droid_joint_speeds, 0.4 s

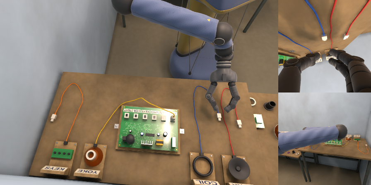R joints 0 89 -8 133 -56 -57 72, 660 -608 84, 72 -40 -56, 61 76 24, 25, tips 0 -25 177, 15 23 178, -15 23 178. Torso joints 606. Base. Camera 771 -1081 855, -42 21 -89, 48 88 -2

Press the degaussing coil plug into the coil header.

[-0.23, -0.09, 0.13, 0.02, 0.26, -0.23, -0.14, 0.83, 0.000, 0.000, 0.000, 0.000, 0.000, 0.000, 0.000, 0.000, 0.000, -0.001, 0.000, 0.000, 0.000]
